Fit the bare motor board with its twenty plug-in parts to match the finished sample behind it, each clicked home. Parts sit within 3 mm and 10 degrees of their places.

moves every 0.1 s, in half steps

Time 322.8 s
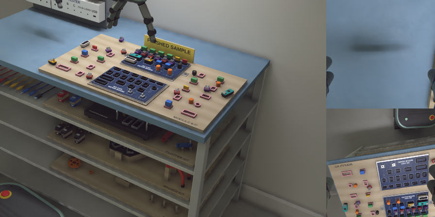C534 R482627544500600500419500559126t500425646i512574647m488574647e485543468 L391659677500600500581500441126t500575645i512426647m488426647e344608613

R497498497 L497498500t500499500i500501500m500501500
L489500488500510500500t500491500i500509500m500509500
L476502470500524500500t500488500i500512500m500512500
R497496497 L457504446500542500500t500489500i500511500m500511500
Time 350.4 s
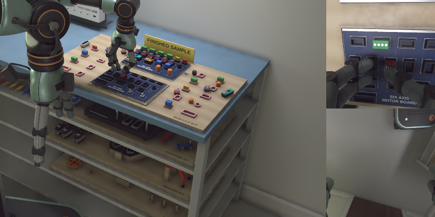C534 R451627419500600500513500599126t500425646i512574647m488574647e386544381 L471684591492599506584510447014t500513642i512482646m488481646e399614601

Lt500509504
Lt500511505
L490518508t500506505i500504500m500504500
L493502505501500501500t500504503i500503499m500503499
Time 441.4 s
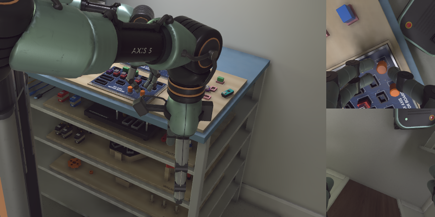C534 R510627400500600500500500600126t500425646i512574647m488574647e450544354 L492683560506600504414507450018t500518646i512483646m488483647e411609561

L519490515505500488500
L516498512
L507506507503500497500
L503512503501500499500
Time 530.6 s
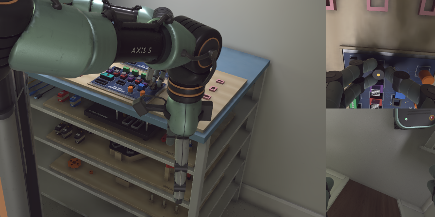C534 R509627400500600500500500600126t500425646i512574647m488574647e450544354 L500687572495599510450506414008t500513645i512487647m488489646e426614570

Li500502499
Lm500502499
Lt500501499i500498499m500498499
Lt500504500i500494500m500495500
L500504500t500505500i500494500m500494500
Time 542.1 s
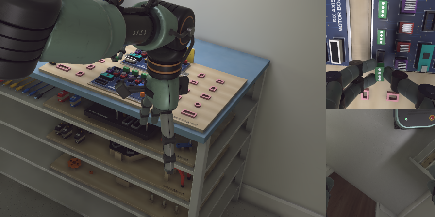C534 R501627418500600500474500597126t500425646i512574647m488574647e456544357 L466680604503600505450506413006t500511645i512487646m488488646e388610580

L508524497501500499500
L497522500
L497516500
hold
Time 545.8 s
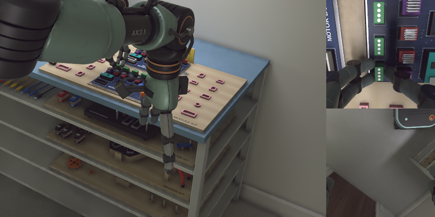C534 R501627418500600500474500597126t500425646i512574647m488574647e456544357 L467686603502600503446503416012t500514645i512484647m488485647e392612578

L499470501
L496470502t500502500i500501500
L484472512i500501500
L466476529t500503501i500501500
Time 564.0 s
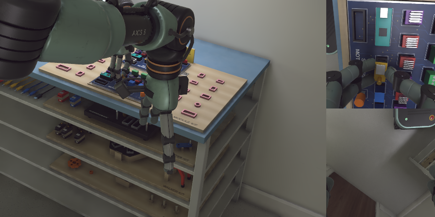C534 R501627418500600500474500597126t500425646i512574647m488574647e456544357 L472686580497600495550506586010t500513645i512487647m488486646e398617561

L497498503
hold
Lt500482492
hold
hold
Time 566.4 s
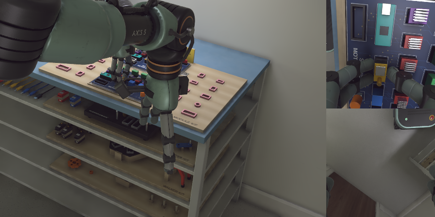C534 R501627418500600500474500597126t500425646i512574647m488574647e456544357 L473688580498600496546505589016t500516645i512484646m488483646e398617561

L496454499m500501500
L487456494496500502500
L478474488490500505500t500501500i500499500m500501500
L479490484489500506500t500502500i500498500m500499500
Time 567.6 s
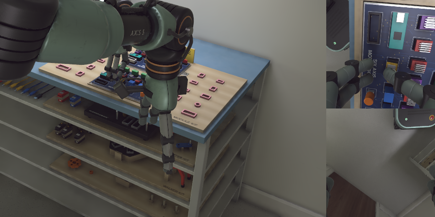C534 R500627417500600500474500597126t500425646i512574647m488574647e456544357 L470685577495599490546511588012t500512642i512482646m488483646e397617562

Lt500510505
L496518499t500512506
Lt500514506
L494516497t500508505i500503500m500503500
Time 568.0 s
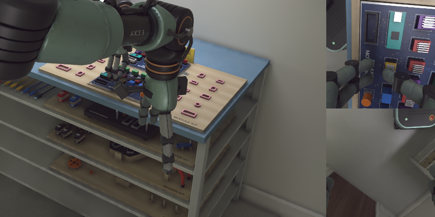C534 R500627417500600500474500597126t500425646i512574647m488574647e456544357 L470685577496599490546510588012t500511642i512482646m488483646e397617562

L496502499499500501500t500503503i500504499m500504499
L496488504500500500500t500493498i500511496m500511496
L493478523501494499500t500482492i500517493m500518493
L484474545501488499500t500483492i500514495m500514495
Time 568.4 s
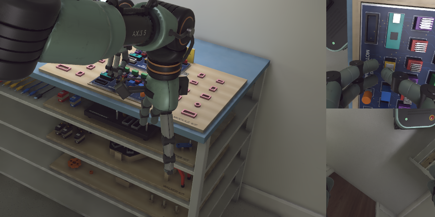C534 R501627418500600500474500597126t500425646i512574647m488574647e456544357 L470683579496600491545510589000t500506641i512492643m488492643e395616563

L470480570501482499500t500510505i500493504m500493504
L460486593503476497500
L455490613504470498500
L454494617504468498500i500496501m500496501
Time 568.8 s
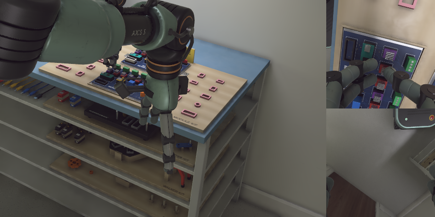C534 R501627418500600500474500597126t500425646i512574647m488574647e456544357 L463680596498600493530507595010t500514645i512487646m488487647e388610580

L453496622506468500500
L451498620506468500500
L453500619506468500500
L454502617504468498500
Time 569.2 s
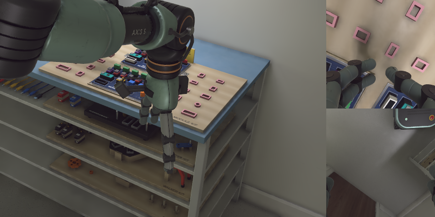C534 R501627418500600500474500597126t500425646i512574647m488574647e456544357 L453680620500600496508504600013t500515645i512486646m488486647e382599597

L455504613506468500500
L459506603506472500500
L468512584506478500500
L478516558503484500500
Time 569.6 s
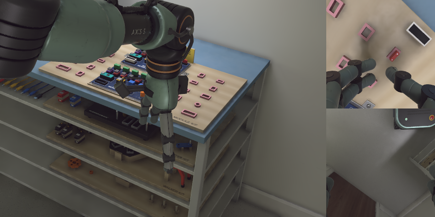C534 R501627418500600500474500597126t500425646i512574647m488574647e456544357 L445682641500600499488501599013t500515646i512486646m488486647e382592604

L486520530
L493518510
L497512497
hold
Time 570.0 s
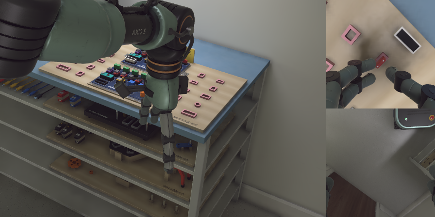C534 R501627418500600500474500597126t500425646i512574647m488574647e456544357 L443685645500600499484501599013t500515646i512486646m488486647e384593604

hold
hold
L500504500
L500510500
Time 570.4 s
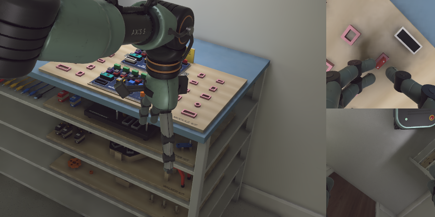C534 R501627418500600500474500597126t500425646i512574647m488574647e456544357 L443686645500600499484501599013t500515646i512486646m488486647e385594603

L499514499
L499516499
L499512499
L499508499
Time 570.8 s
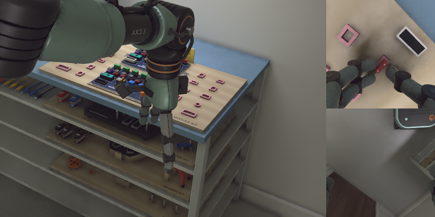C534 R501627418500600500474500597126t500425646i512574647m488574647e456544357 L443689645500600499484501599013t500515646i512486646m488486647e387596602

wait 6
L499498499
hold
hold
L499500499t500496500i500504500m500504500
L499500499501502499500t500495500i500505500m500505500
Lt500495500m500505500
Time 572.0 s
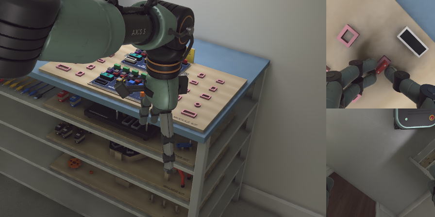C534 R501627418500600500474500597126t500425646i512574647m488574647e456544357 L444690645500600500485500599008t500513646i512488647m488488647e387596601

L499498499500500500500t500495500i500505500m500505500
L500498500500498500500t500495500i500505500m500505500
Lt500495500i500505500m500505500
Lt500495497i500504498m500504498
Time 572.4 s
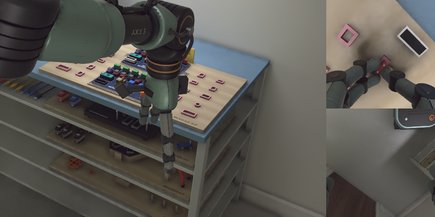C534 R501627418500600500474500597126t500425646i512574647m488574647e456544357 L444690645500600500484500599000t500508646i512492647m488494647e387596601

Lt500484491i500513493m500512494
L497494500t500474483i500521488m500519489
L497484500t500473481i500524486m500519488
L499468499t500474483i500525486m500517490
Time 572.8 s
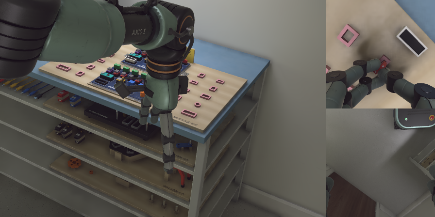C534 R501627418500600500474500597126t500425646i512574647m488574647e456544357 L444688645501600500484500599000t500504643i512492646m488500643e386595602

L500454497
L512456484499500501500i500526486
L532466467499498501500t500476485
L555478445496496502500
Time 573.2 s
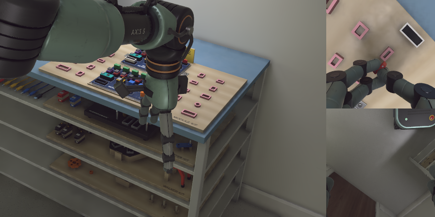C534 R500627418500600500474500597126t500425646i512574647m488574647e456544357 L447681642500600500484500599000t500504643i512492646m488501643e383592604

L571484427495496503500
L586488413495496503500
L593490406496496504500
L591494404496494504500
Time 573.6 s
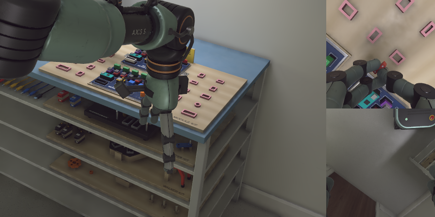C534 R501627418500600500474500597126t500425646i512574647m488574647e456544357 L463678626498600496481503598000t500504643i512492646m488501643e394602596

L592496403493494505500
L592498403493494505500i500527485
L593498406495496503500
L593500406495494503500
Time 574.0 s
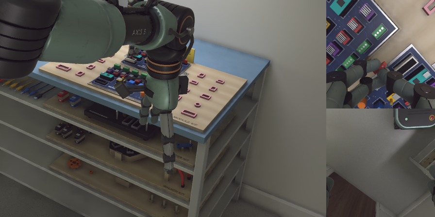C534 R501627418500600500474500597126t500425646i512574647m488574647e456544357 L482678607495600492477507597000t500504643i512492646m488501643e412609582

L593502406495494503500
L584504412495496503500
L580504416496496502500
L562508437496496502500
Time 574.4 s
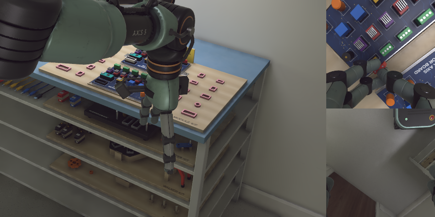C534 R501627418500600500474500597126t500425646i512574647m488574647e456544357 L501679588493599488473510596000t500504643i512492646m488501643e431608569

L544512454
L520518478
L505522494
L499520501
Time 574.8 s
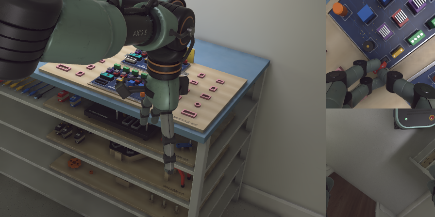C534 R501627418500600500474500597126t500425646i512574647m488574647e456544357 L507683582492599487472511595000t500504643i512492646m488501643e438606565

L499514501t500477486i500527484
L497506500
L497502500
hold
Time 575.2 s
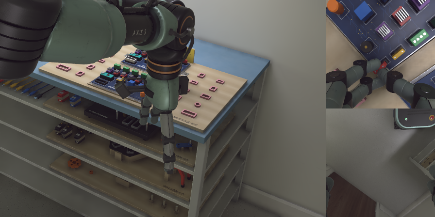C534 R501627418500600500474500597126t500425646i512574647m488574647e456544357 L507685582493599487472511595000t500504643i512492646m488501643e439605565

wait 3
L497498503
Li500528483
hold
hold
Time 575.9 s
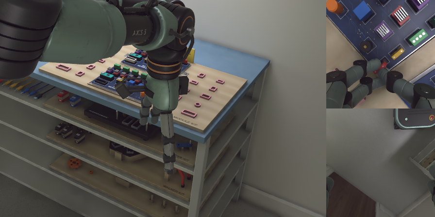C534 R501627418500600500474500597126t500425646i512574647m488574647e456544357 L507685582493599487472511595000t500504644i512492646m488501643e439605566

L497502503493496499500
L497504506487494496500
L499504507489494498500
L499504504
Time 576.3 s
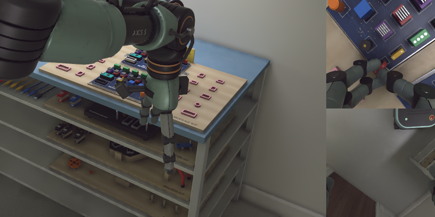C534 R501627418500600500474500597126t500425646i512574647m488574647e456544357 L507686583494598480469517594000t500504644i512492646m488501643e439604568

L500504500
L499504499
L499508499
L497512500
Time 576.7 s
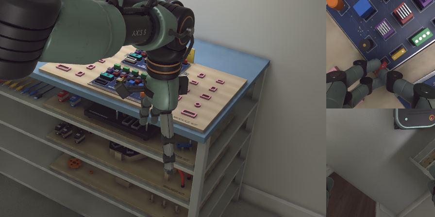C534 R501627418500600500474500597126t500425646i512574647m488574647e456544357 L508687583494598480469517594000t500504643i512492646m488501643e440604568

hold
L496508502
hold
hold
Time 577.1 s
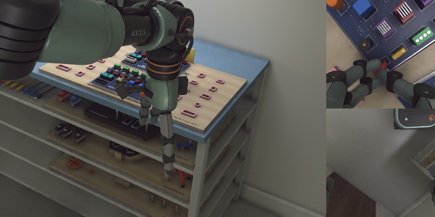C534 R501627417500600500474500597126t500425646i512574647m488574647e456544357 L508687583494598480469517594000t500504643i512492646m488501643e441603569

L496500502
L497494500
L499492501
L499490501
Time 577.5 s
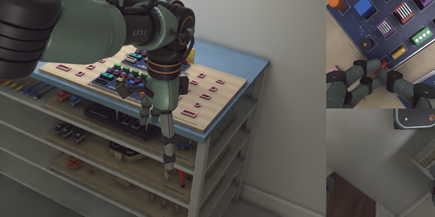C534 R501627418500600500474500597126t500425646i512574647m488574647e456544357 L508686583494598480469517594000t500504644i512492646m488501643e440603568

Lt500478486i500528482
L497496500
hold
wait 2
L494498500503500494500
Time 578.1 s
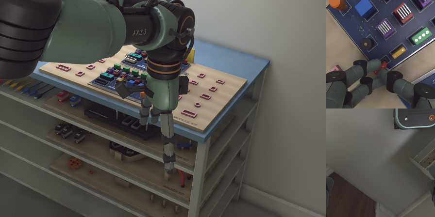C534 R501627418500600500474500597126t500425646i512574647m488574647e456544357 L508686583494598480469517594000t500504644i512493646m488501643e440604568

L492496500502500491500
L492498500502500491500
L497500500
L499506499
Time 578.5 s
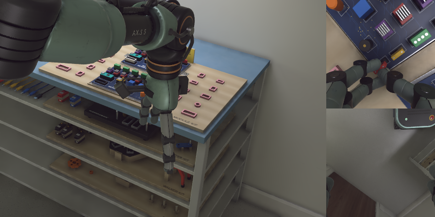C534 R501627418500600500474500597126t500425646i512574647m488574647e456544357 L507686583499598482470517594000t500504644i512493646m488501643e435606568

L501506501
L500508500
L497512500
hold
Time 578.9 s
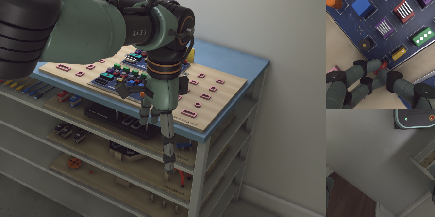C534 R501627418500600500474500597126t500425646i512574647m488574647e456544357 L508687583499598482470517594000t500504643i512493646m488501643e437606568

L496508502
Lt500478487i500529482
hold
hold
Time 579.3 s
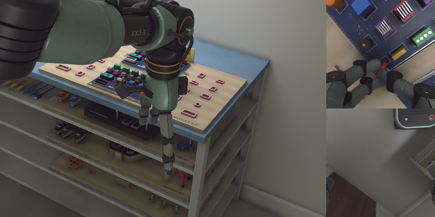C534 R501627417500600500474500597126t500425646i512574647m488574647e456544357 L508687583499598482470517594000t500504643i512493646m488501643e437606568

L496514502
L496520502
L494522500
L494524500
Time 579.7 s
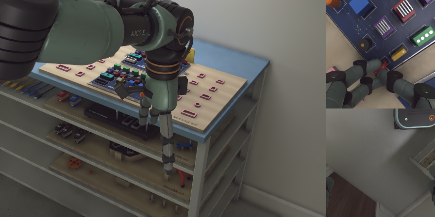C534 R500627417500600500474500597126t500425646i512574647m488574647e456544357 L508688583499598482470517594000t500504644i512493645m488501643e438605568

L494522500t500474482i500523488
hold
hold
L494518500
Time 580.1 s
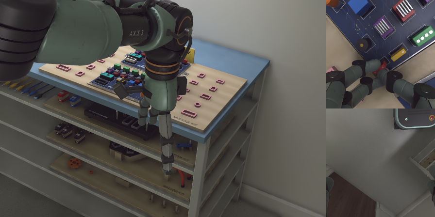C534 R500627417500600500474500597126t500425646i512574647m488574647e456544357 L508688583499598482470517594000t500503643i512492645m488501643e438605568

L496508499
L496496499
L496494499
hold
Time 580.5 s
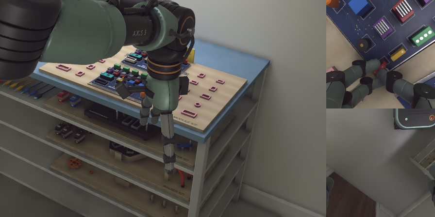C534 R501627418500600500474500597126t500425646i512574647m488574647e456544357 L508688583499598482470517594000t500503643i512491646m488501643e437606568

hold
hold
hold
L499498501t500481488i500520491m500512493
